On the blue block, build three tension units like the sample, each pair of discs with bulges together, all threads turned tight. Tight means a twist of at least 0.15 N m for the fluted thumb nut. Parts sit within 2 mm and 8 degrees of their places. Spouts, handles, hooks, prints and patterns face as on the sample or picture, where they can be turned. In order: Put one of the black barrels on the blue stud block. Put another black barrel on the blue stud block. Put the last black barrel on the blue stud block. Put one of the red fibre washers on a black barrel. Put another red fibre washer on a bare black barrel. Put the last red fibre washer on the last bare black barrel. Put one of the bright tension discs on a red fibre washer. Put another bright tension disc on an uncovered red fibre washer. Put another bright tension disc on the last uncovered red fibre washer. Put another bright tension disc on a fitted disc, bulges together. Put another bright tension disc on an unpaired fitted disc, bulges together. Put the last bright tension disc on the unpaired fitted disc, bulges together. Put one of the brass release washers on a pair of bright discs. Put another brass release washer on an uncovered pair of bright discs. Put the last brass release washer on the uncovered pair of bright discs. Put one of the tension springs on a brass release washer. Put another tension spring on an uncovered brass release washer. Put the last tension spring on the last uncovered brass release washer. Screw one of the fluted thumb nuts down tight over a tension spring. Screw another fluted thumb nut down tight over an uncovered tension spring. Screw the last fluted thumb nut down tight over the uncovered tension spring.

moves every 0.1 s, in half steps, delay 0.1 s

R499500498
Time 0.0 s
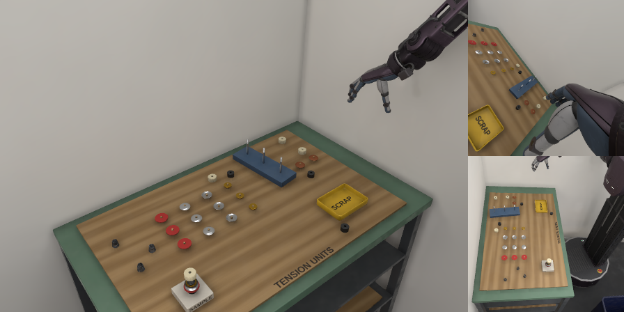C536 R583634492500600500421500561081t513490603i518589604m503590605r489590602l476588586e637537458

hold
Ri501500500r500491501l500498501
Rm501500500r500464495l502480506
Ri502500500m502500500r502446473l505455497
Rr502455456l506448474
Rl504465460
hold
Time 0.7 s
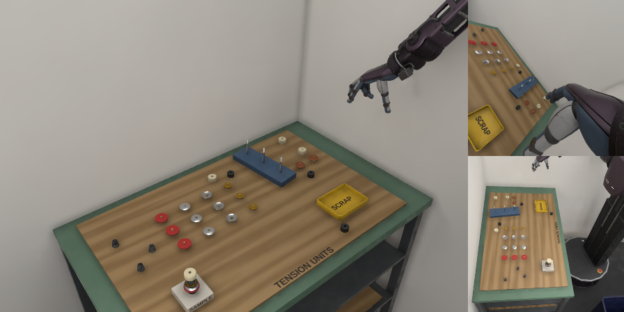C536 R583634492500600500421500561081t513490603i519589604m505590605r491537579l480545584e637537458

Rl500499486
Rr500500498l501500498
R496498498r500500498l501500498
R482502497502504503500
R457510496504510507500r500500498
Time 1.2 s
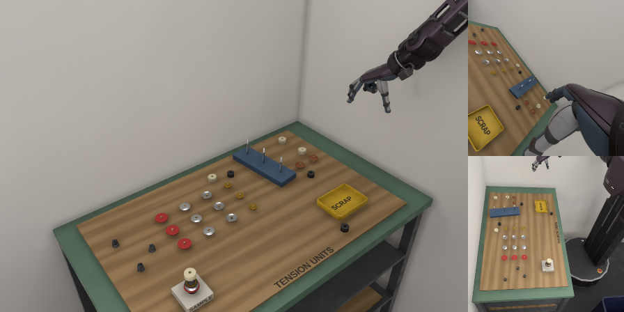C536 R582634492500600500421500561081t513489603i520589604m505590605r491533558l483532552e636538458

R435520493505518511500l500500499e468530529
R423528489506528513500e462544537
R423536482503536512500r500500499e456556543
R434544473500540507500e454564543
R450546465497544502500r500501499e457570541
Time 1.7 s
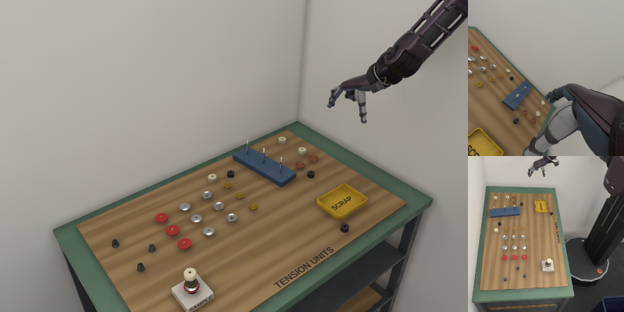C536 R567640490492600504434492574081t513489603i520589604m505590605r491533557l482532550e628545464

R470546460495544496500e463570535
R488540458495538491500e470562528
R499532461494532490500e479552523
R504520469494522490500e486538516
R505510481496512493500e494520509
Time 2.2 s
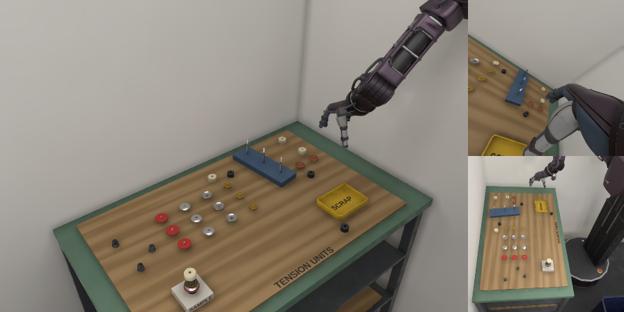C536 R561650481497600502463497593081t513489603i520589604m505590605r492534556l482532550e618561472

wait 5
R500498496
hold
hold
hold
B501500502
B503502508
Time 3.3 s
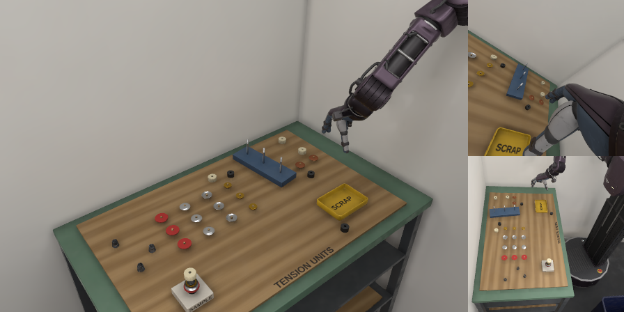C536 R561652478500600500468500595081t513489603i520589604m505590605r492534556l482532550e617563473

B507504520
B511507532
B515509544
B519512554
B522513562
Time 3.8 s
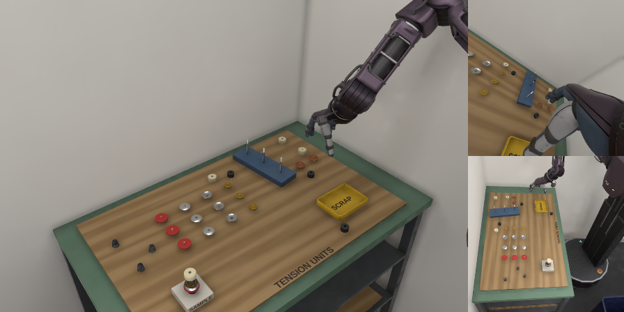C536 R547652473500600500460500592081t513489603i520589604m505590605r492534556l482532550e603563472

B524515570
B526516575
B527518580
B528518581
B528519582
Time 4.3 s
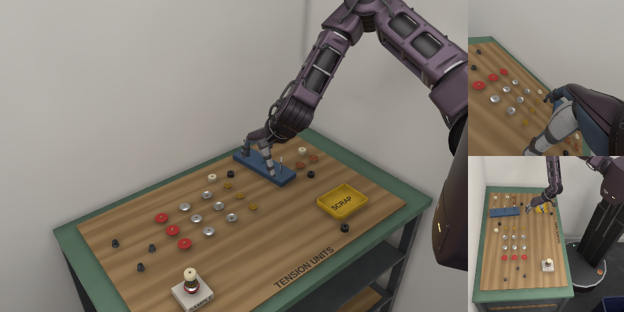C536 R506652450500600500438500579081t513489603i520589604m505590605r492534556l482532550e560563464

B527518579
B526517576
B524515571
B522514564
B519512555
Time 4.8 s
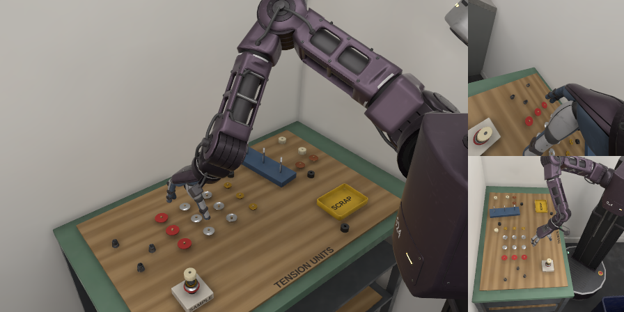C536 R469652413500600500419500558081t513489603i520589604m505590605r492534556l482532550e518563442

B515509544
B512507534
B508504522
hold
hold
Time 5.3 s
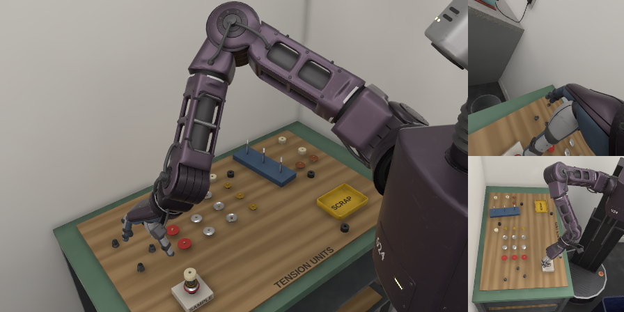C536 R454652390500600500411500546081t513489603i520589604m505590605r492534556l482532550e498563426

hold
hold
hold
hold
hold
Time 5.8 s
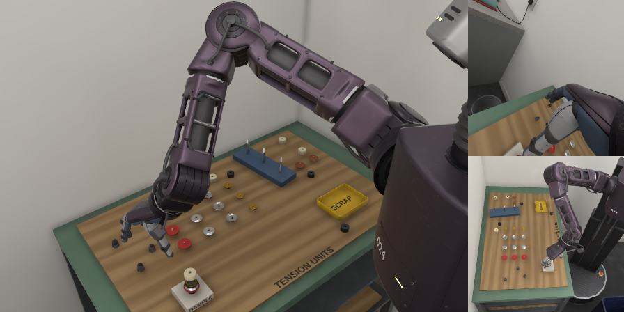C536 R454652390500600500411500545081t513489603i520589604m505590605r492534556l482532550e498563425

hold
hold
hold
R503498501
R503498505499500498500
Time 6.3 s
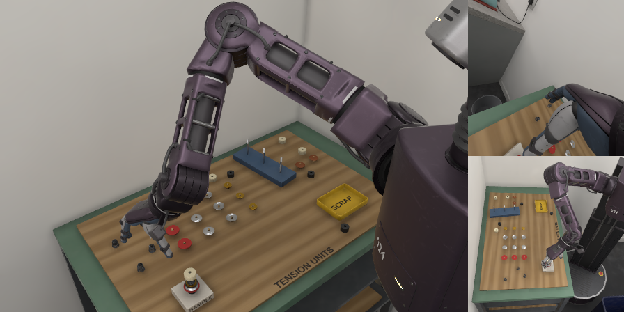C536 R454652390500600500411500545081t513489603i520589604m505590605r492534556l482532550e498563425

R505496511500498496500e512510528
R505494520500496496500e519516538
R508494528499496494500e525518548
R509492534499496494500e531518551
R512490539498494492500e539526560
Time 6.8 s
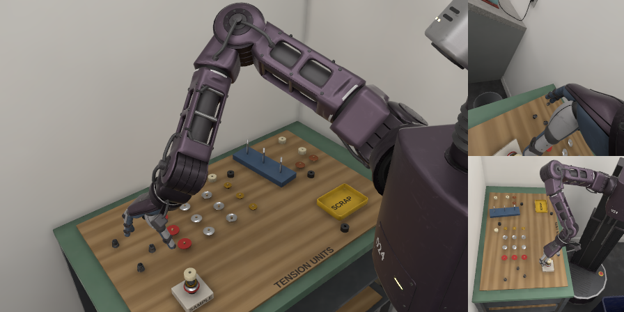C536 R455651395504600499410504543081t513489603i520589604m505590605r492534556l482532550e501566432

R516490544498492492500e548532567
R519490550495492491500e557538570
R521492557495492491500e567542571
R525492564495490491500e576552570
R533494569494488494500e586560567
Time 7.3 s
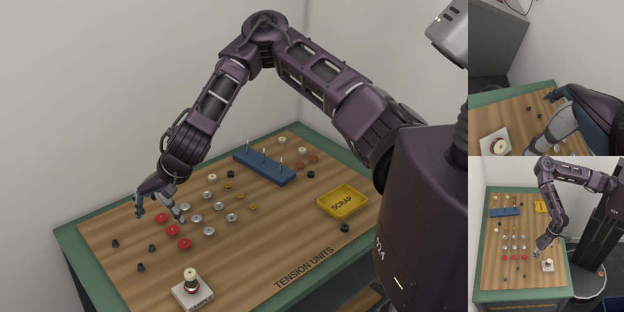C536 R459649408512599496408512537081t513489603i520589604m505590605r492534556l482532550e514574448

R540496572494486494500e598562564
R546498575493486497500e604570554
R550502577493486497500e612576544
R558506579494486499500e619580533
R564510578494484501500e622580519
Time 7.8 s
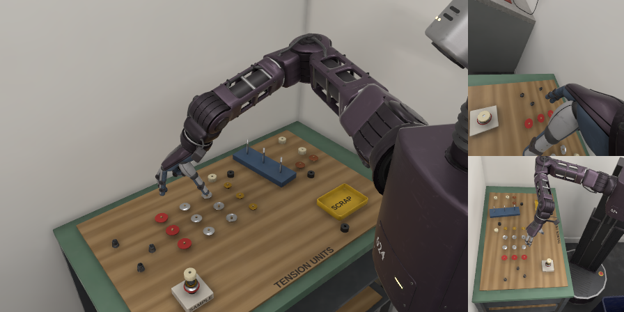C536 R470648427516598491405518525081t513489603i520589604m505590605r492534556l482532550e538590463

R571514574495484503500
R580520573498486504500
R585524565499486506500
R591528559500486507500e620582462
R593530551501486509500e610578449
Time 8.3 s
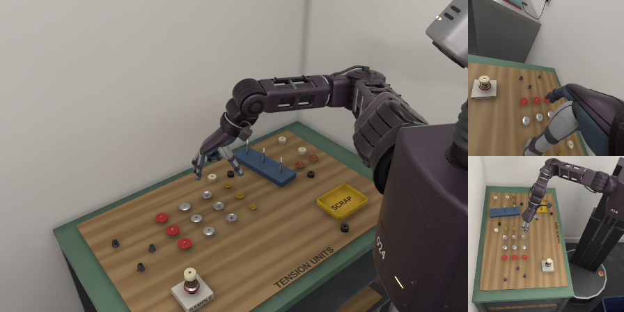C536 R490653446513599489402514512081t513489603i520589604m505590605r492534556l482532550e569610464

R594532546502488508500e603572439
R596534537502490508500e595562432
R595536528504490507500e586556426
R590534520506492506500e575550423
R586534513506492506500e565542422
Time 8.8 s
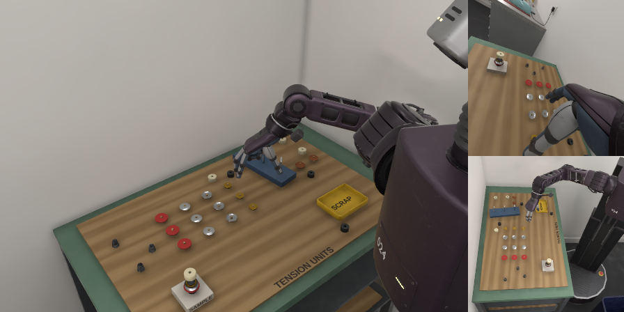C536 R513661457506599492400506502081t513489603i520589604m505590605r492534556l482532550e595628448

R580532505506494506500e557534425
R573530500506494506500e548528428
R564524498507496503500e537524435
R555522494507496503500e530518442
R547518492e523514450
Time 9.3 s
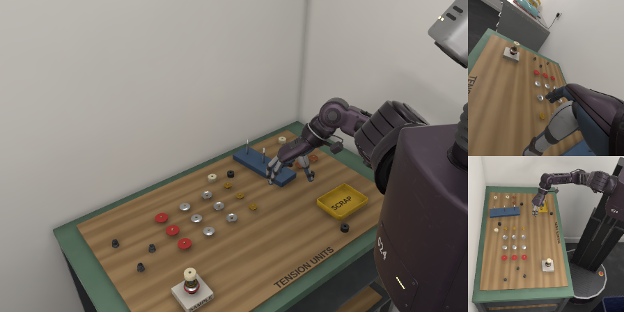C536 R533669458501600497400501498081t513489603i520589604m505590605r492534556l482532550e609637429

R537514491503498501500e518510461
R526510493503498501500e511506472
R514506496e507504484
R505502497
hold
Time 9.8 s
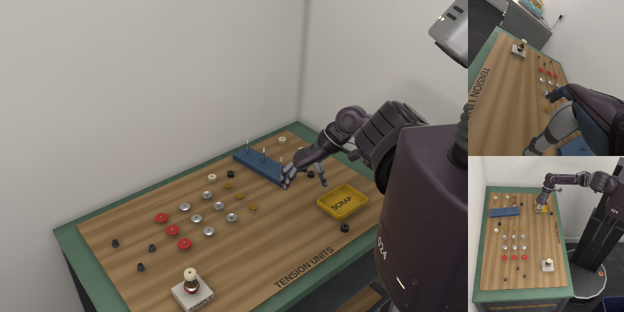C536 R540672457500600500400500496081t513489603i520589604m505590605r492534556l482532550e614639419

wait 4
R496500498
hold
R496500498
hold
hold
R513508494502496499500t500508501i500490501m500492500e514486496
R529520489502494499500t500512501i500485501m500488500e529472487
R555534483500490500500t500513501m500488500e536474466
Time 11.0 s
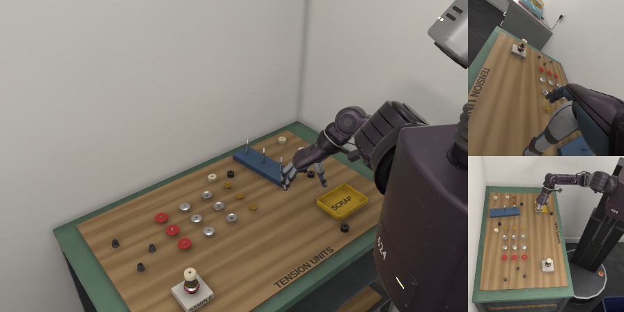C536 R541672457500600500400500495081t513491604i520587605m505588605r492534556l482532550e614639419

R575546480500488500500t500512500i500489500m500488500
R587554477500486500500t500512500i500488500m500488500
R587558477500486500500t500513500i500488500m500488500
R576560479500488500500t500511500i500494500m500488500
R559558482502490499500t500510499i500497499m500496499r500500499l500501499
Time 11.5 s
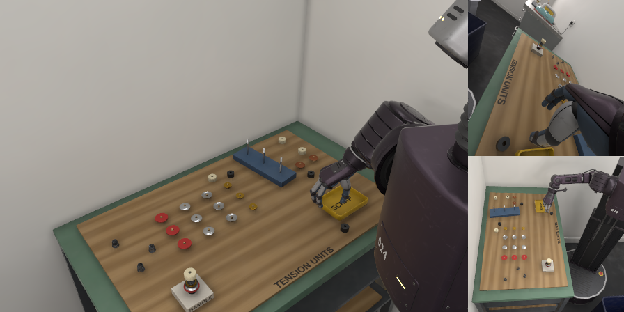C536 R559684453500600500401500485044t513510605i520565605m505569605r492534556l482532550e622634407

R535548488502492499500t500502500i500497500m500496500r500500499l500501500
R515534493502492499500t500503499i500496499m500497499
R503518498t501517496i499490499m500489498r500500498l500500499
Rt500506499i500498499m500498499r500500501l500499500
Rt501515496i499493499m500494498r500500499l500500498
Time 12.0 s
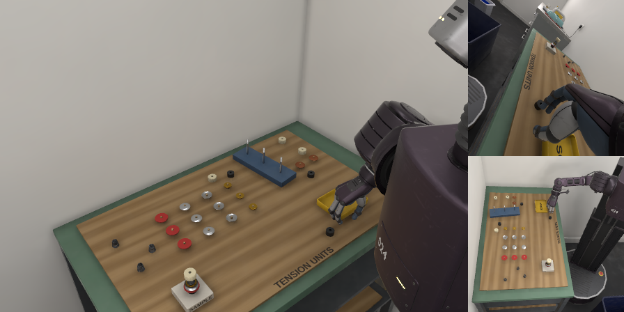C536 R568695451500600501402500478025t513521604i520559605m505559604r492534555l482533550e623636403

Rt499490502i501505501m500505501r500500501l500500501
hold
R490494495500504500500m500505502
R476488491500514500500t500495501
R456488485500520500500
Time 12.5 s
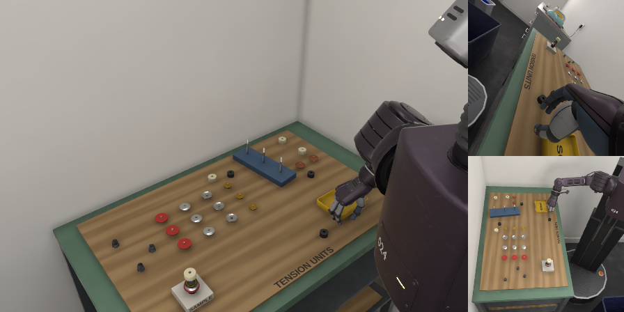C536 R568695450500600501402500479028t512520604i520560605m505560605r492534555l482533550e623636402

R438494479500526500500e494510494
R437502478500526500500e494508499
R452508483500524500500e496506498
R472508489498516501500e496504498
R487504494e498502501
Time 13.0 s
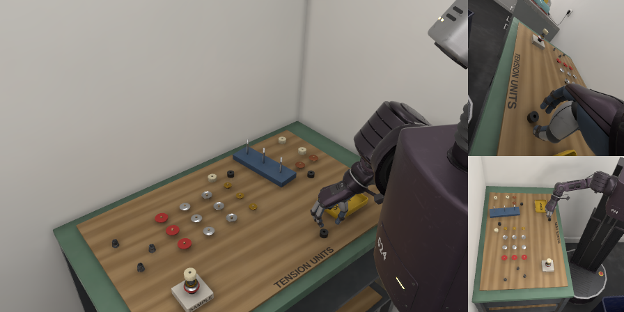C536 R555694446500600501400500499030t512518604i520560605m505561605r492534555l482533550e622638401

R496500498500502500500
hold
hold
R498502497
R498506497
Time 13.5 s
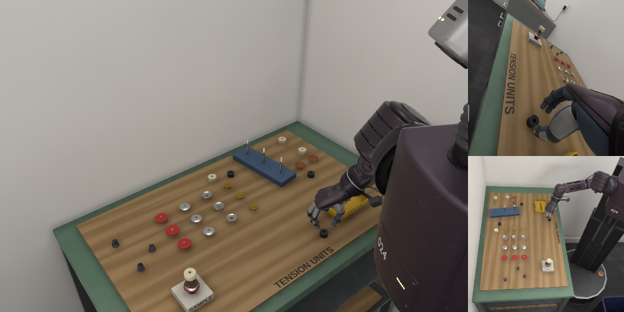C536 R554695446500600500400500503030t512518604i520560605m505561605r492534555l482533550e621638400

R496510498
R496510498
R496510498
R497510499
R497510499
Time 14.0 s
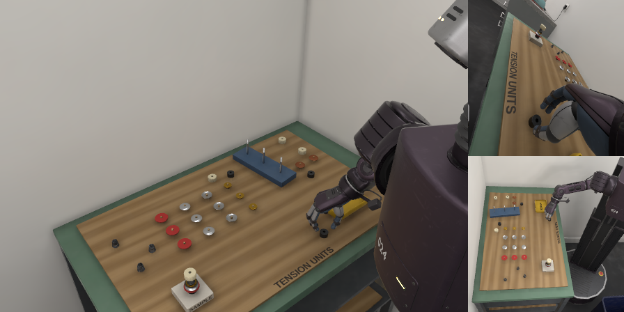C536 R553697446500600500400500503030t512518604i520560605m505561605r492534555l482533550e621639400

R499510498e502494508
R499510498e502494508
R499510498e500498504
R496510498e498504501
R498510497
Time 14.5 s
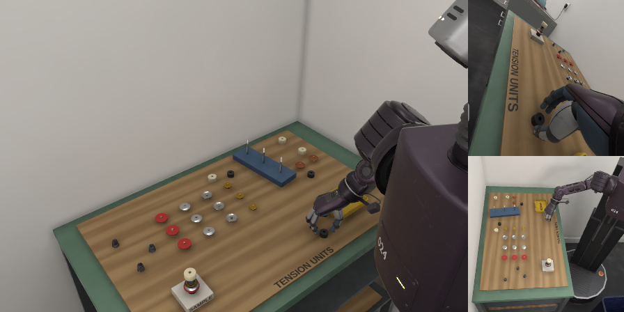C536 R553700446500600500400500503030t512518604i520560605m505561605r492534555l482533550e620639401

R499510498
R499510498
R499510498
R498512497
R498512497
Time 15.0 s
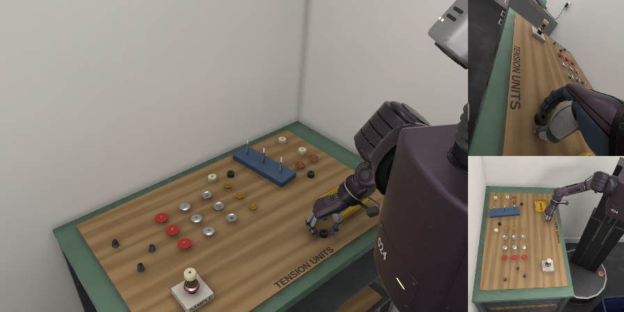C536 R553703446500600500400500503030t512518604i520560605m505561605r492534555l482533550e620640401

R499500498
hold
hold
hold
hold
hold
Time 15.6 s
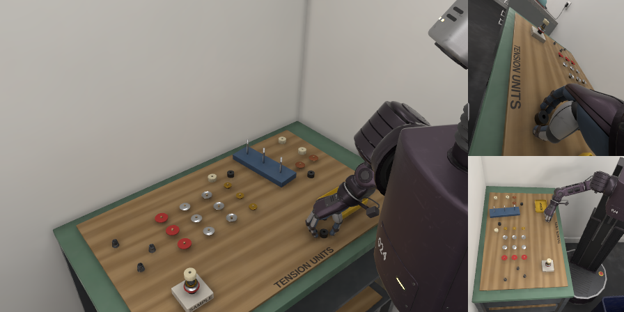C536 R553703446500600500400500503030t513518604i520560605m505561605r492534555l482533550e620640401

R500498496t500504500i500497500m500497500
R500496496t500506500i500495500m500495500
Rm500495500
Rt500505500i500495500m500495500
Rt500504500i500495500m500495500
Ri500495500m500495500
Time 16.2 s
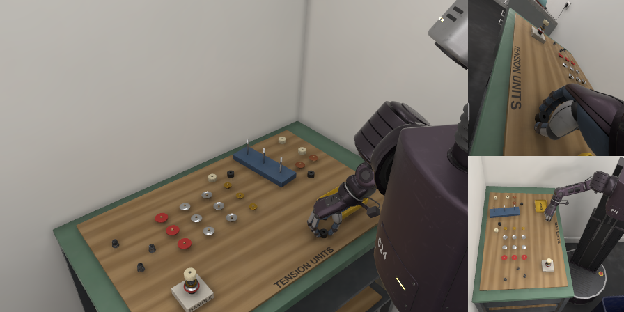C536 R554702446500600500400500503017t513524605i520554605m505555605r492534555l482533550e620640401

Rt500499500i500495500m500500499
Rt500502499i499499499m500499499
Rt501508498i499498499m500497499r500500499l501500499
Rt501512497i499497499m500495499r500500497l501500498
Rt501509498i500497499m500496499
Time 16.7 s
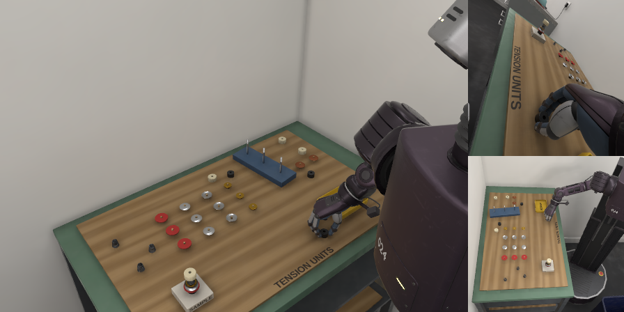C536 R554702446500600500400500503016t513525604i520552605m505554605r492534555l482533550e620640401

R499492498500504500500l501500498
R499480498500510500500t500507498m500495498r500500498l500500498
R494464506500516500500i499497499r500500498e513484502
R488448522500522500500
R481442545500528500500t500508498r500500498l500500498
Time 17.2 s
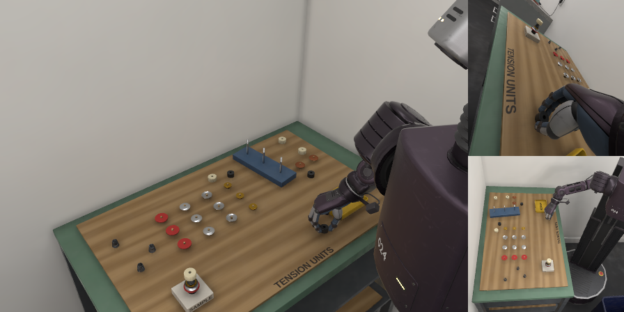C536 R553697447500600500401500511015t513525604i520552605m506553605r492534551l482533547e621639401

R473446563500534500500r500500498
R469452575500536500500t500509498
R467454579503538501500r500501498l501501498
R468454578503538501500i499496499m499495498
R470454577500538500500t501510497m499494498l500501499
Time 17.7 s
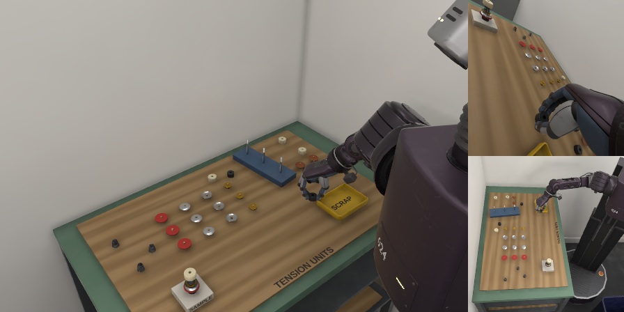C536 R546685464500600500408500540015t513525604i520552605m506553605r492534549l482534544e618639410

R468456578500538500500r500501499l500501499e456516558
R468456581500538500500
R468456581502538499500t500510497l500501499e455498565
R468454578502538499500e458488568
R468456578502538499500r499501499
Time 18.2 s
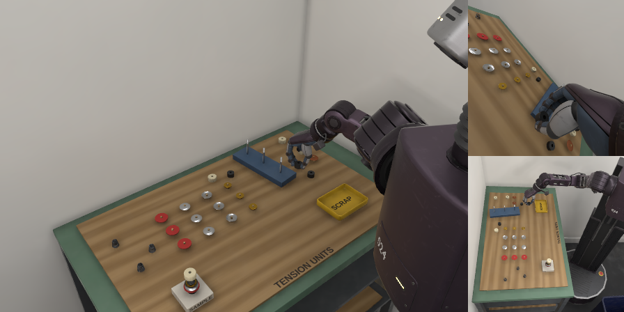C536 R539673485500600500426500568014t513526604i520552605m505553605r492535547l482535543e607642426

R469456575502538499500e455478568
R472460569503536501500e463466565
R475466558503532501500
R482474544500528500500e469478541
R486480530500524500500e479476531
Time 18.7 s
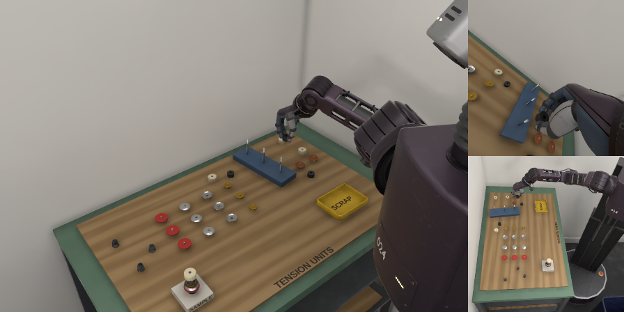C536 R532664503500600500450500587014t513526604i520552605m505553605r491536547l482535543e597636442

R491488515502518499500e493476523
R496496505e497486511
R499498498
hold
hold
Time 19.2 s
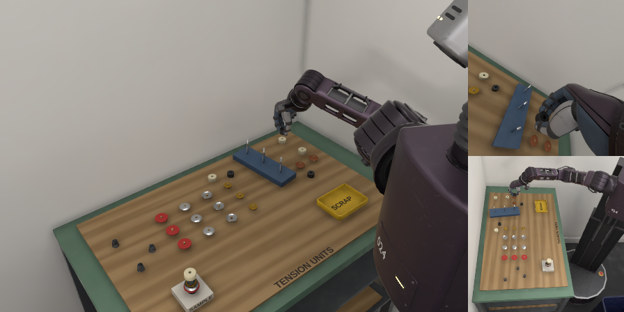C536 R531662507500600501460500592014t513526604i520552605m505553605r491536547l482535543e594632446

hold
R498508497e498510501
R498524497t499509497i500496499m500493497e498526501
R499542498e498540501
R499552498e499548498
R499552498e499548498
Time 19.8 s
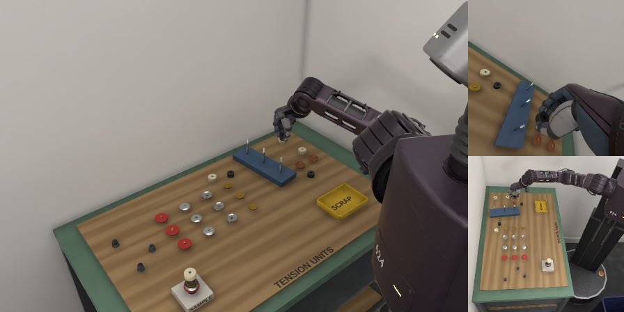C536 R531668506500600501460500591014t512525604i520552605m505553605r491536547l482535543e594636446

R498548497e498546501
R498544497e498544501
R498536497e499542503
R499520498e499530506
hold
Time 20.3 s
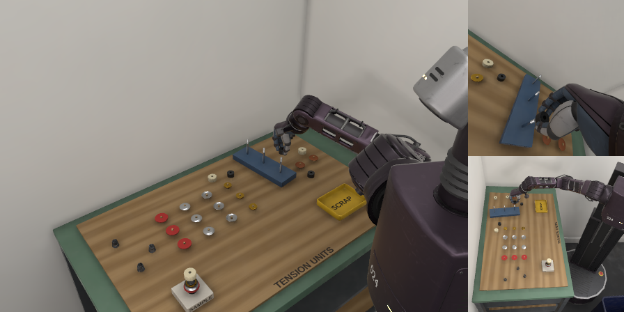C536 R531679506500600501460500591014t512525604i520551605m505553605r491536547l482535543e594648446

hold
hold
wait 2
R496500498t501512497i499496499m500492497
R494502499t501514496i499495499m500491496
R494504499498500501500
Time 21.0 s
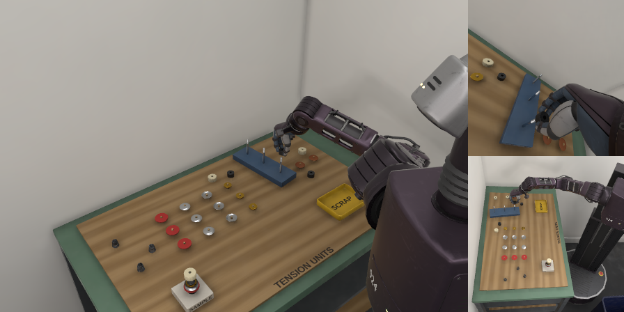C536 R531680506500600501460500591014t512525604i520551605m505553605r491536547l482535543e594650446

R494506499t501514496i499495498
R496508498
R499510498
R499512498
R499512498
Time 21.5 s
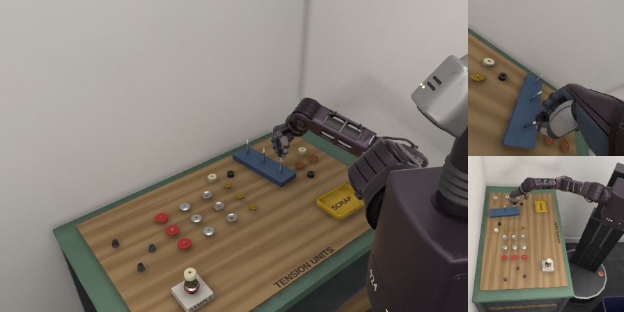C536 R530681507500600500460500591014t512525604i520551605m505553605r491536547l482535543e594650446

R498510497
R498510497
R499510498
R499506498
hold
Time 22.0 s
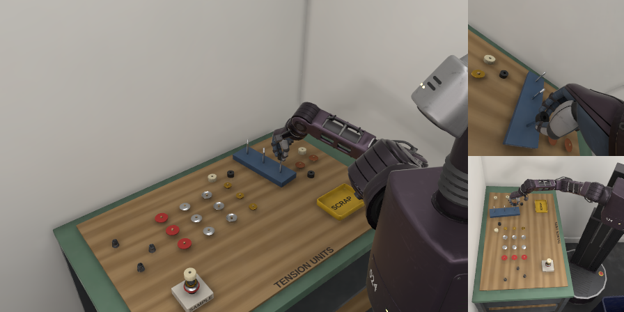C536 R530685507500600500460500591014t512526604i520551605m505553605r491536547l482535543e594651445

hold
R498510497
R498524497
R499534498
R497536499
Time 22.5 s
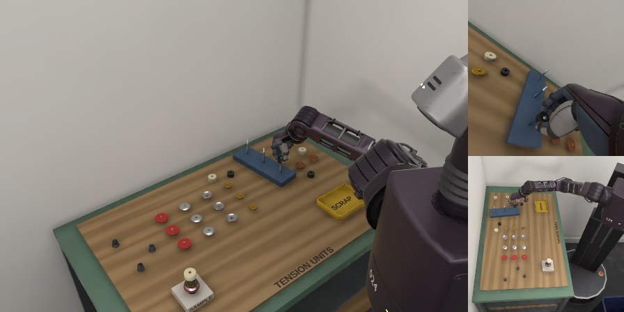C536 R530688507500600500460500591014t512525604i520551605m505553605r491536547l482535543e594652445

R499536498
R498534497
R498530497
R499524498t501511497i500497499m500493497
Rt500504499i500499500m500498499
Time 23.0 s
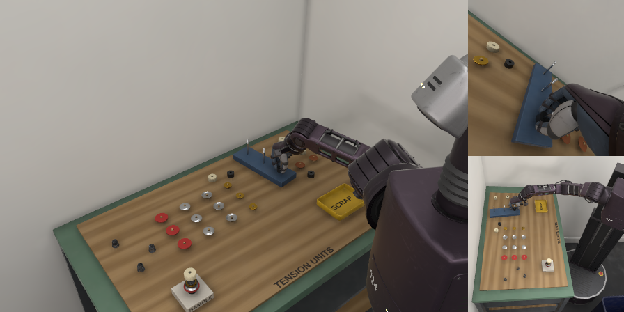C536 R530697507500600500460500591014t512525604i520551605m505553605r491536547l482535543e592656443

Rt500499500i500501500m500501500
R498498497t500497500i500503500m500503500
R498494497500502500500t500495500i500505500m500505500
R499482498500504500500t500493500i500508500m500507500r500500503l500499503
R499464498500508500500t500495500r500499503
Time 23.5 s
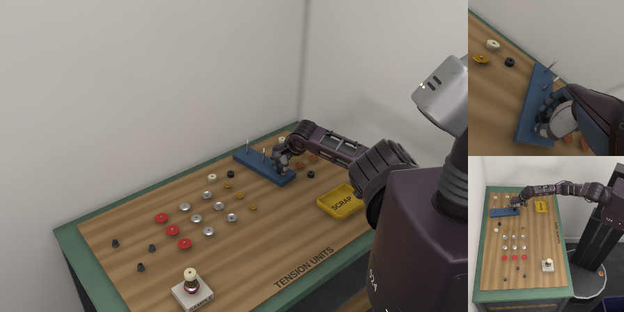C536 R530697507500600500460500592022t512521604i520555605m505557605r491536547l482535543e592656442

R499442498500510500500m500503500r500498506l501498505
R499426498500510500500r500499503l500499502e503472520
R508426498500512500500l501498503e513460520
R522440498500516500500r500500502e520456518
R547470499500524500500l501499502e528476499
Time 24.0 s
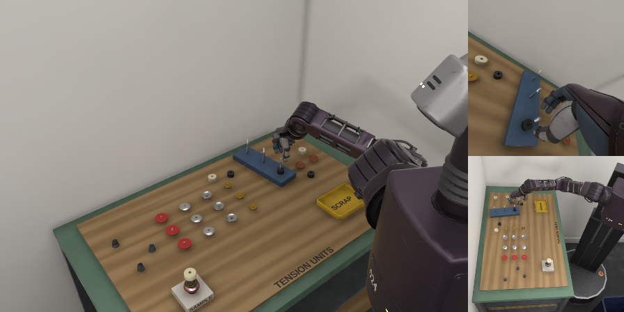C536 R531682507499600500469500595030t512517604i520560605m505561605r491534552l482533548e593651446

R569500502500530500500
R581530502500532500500t501501500r500500502
R578548501501532497500l500501501
R564558501501528497500
R545556501500522500500
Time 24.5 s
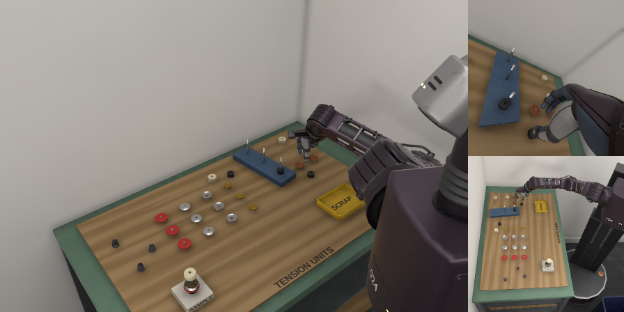C536 R549686508500600500494500600030t513518604i520560605m505561605r491534555l482532550e601651440

R525546499500518500500
R509532499502512499500
R499516498502506499500
hold
R498500497
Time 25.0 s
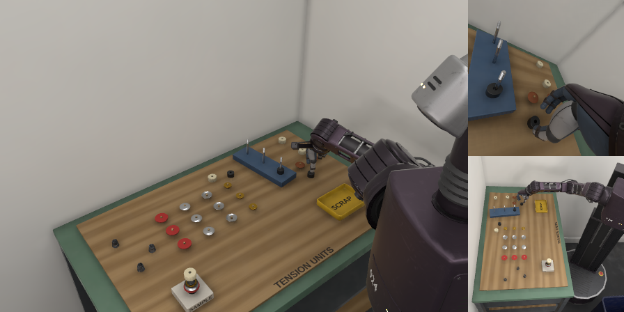C536 R554695508499600500506500600030t513518604i520560605m505561605r491534555l482533550e601656436

hold
hold
R499514498
R499528498499500498500
R501534497
R499526498t500505500i500496500m500496500
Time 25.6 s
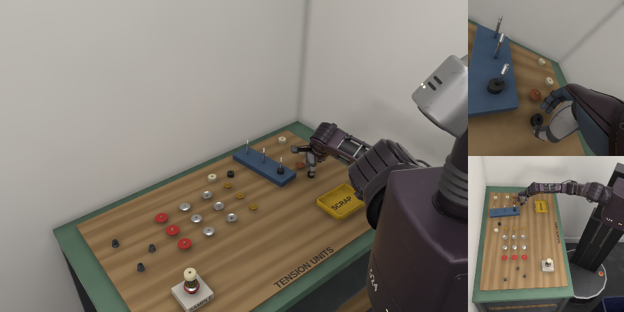C536 R554699508500600500506500600030t513518604i520560605m505561605r491534555l482533550e601657435

R499518498
R499508498m500496500
Rt500504500i500496500m500496500
R499500498t500504500i500496500m500496500
R499500498m500496500
